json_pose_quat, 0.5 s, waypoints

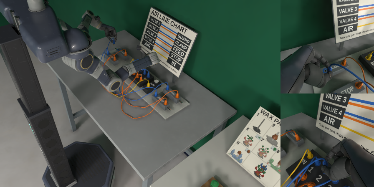R 597 19 951, -24 52 -82, 91 42 0, 2, tips 15 36 123, 17 60 125, 6 45 62, -10 43 56, -22 42 51. L 576 319 985, -5 -57 -82, -100 9 0, 1, tips 15 -37 122, 16 -60 124, 7 -45 62, -10 -43 55, -22 -42 51. Base. Camera -237 -1024 1980, 45 56 -70, 79 -61 1
{"right": {"position": [0.597, 0.019, 0.951], "rotation": [0.251, -0.516, -0.803, -0.161], "gripper": 0.002, "thumb": [0.015, 0.036, 0.123], "index": [0.017, 0.060, 0.125], "middle": [0.006, 0.045, 0.062], "ring": [-0.010, 0.043, 0.056], "little": [-0.022, 0.042, 0.051]}, "left": {"position": [0.576, 0.319, 0.985], "rotation": [0.221, 0.644, -0.703, 0.205], "gripper": 0.001, "thumb": [0.015, -0.037, 0.122], "index": [0.016, -0.060, 0.124], "middle": [0.007, -0.045, 0.062], "ring": [-0.010, -0.043, 0.055], "little": [-0.022, -0.042, 0.051]}, "base": [0.000, 0.000, 0.000]}

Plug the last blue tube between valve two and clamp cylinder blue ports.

{"right": {"rotation": [0.251, -0.517, -0.803, -0.160], "gripper": 0.000, "thumb": [0.017, 0.047, 0.119], "index": [0.018, 0.048, 0.121], "middle": [0.006, 0.044, 0.063], "ring": [-0.010, 0.044, 0.056], "little": [-0.021, 0.041, 0.051]}, "left": {"gripper": 0.000, "thumb": [0.018, -0.050, 0.118], "index": [0.018, -0.045, 0.119], "ring": [-0.011, -0.043, 0.055], "little": [-0.022, -0.042, 0.050]}}
